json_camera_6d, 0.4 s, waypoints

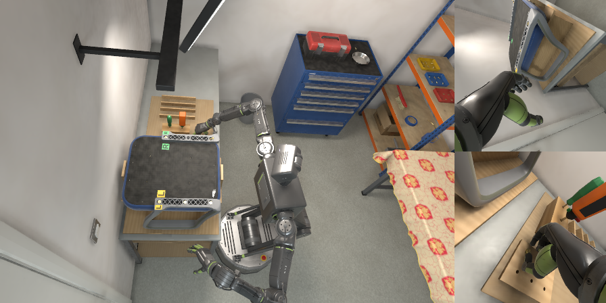R -193 -101 2063, -13 51 85, -99 2 -16, 9, tips 18 30 106, 18 64 108, 6 44 74, -10 40 66, -22 39 59. L -145 497 1309, -68 46 57, 14 84 -52, 73, tips 15 -3 125, 21 -91 126, 4 -91 125, -13 -91 122, -27 -92 108. Base. Camera 2486, 13 -52 -84
{"right": {"position": [-0.193, -0.101, 2.063], "rotation": [0.102, 0.859, -0.502, -0.987, 0.024, -0.160], "gripper": 0.009, "thumb": [0.018, 0.030, 0.106], "index": [0.018, 0.064, 0.108], "middle": [0.006, 0.044, 0.074], "ring": [-0.010, 0.040, 0.066], "little": [-0.022, 0.039, 0.059]}, "left": {"position": [-0.145, 0.497, 1.309], "rotation": [0.722, 0.274, 0.635, 0.136, 0.844, -0.518], "gripper": 0.073, "thumb": [0.015, -0.003, 0.125], "index": [0.021, -0.091, 0.126], "middle": [0.004, -0.091, 0.125], "ring": [-0.013, -0.091, 0.122], "little": [-0.027, -0.092, 0.108]}, "base": [0.000, 0.000, 0.000]}

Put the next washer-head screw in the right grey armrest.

{"right": {"position": [-0.193, -0.101, 2.065], "rotation": [0.104, 0.860, -0.500, -0.987, 0.025, -0.162], "gripper": 0.004, "thumb": [0.017, 0.033, 0.106], "index": [0.018, 0.059, 0.108], "middle": [0.006, 0.043, 0.074], "ring": [-0.010, 0.040, 0.066], "little": [-0.021, 0.039, 0.059]}, "left": {"position": [-0.145, 0.497, 1.309], "rotation": [0.722, 0.274, 0.635, 0.136, 0.845, -0.518], "gripper": 0.073, "thumb": [0.015, -0.002, 0.125], "index": [0.021, -0.091, 0.126], "middle": [0.004, -0.091, 0.125], "ring": [-0.013, -0.091, 0.121], "little": [-0.027, -0.092, 0.108]}, "base": [0.000, 0.000, 0.000]}
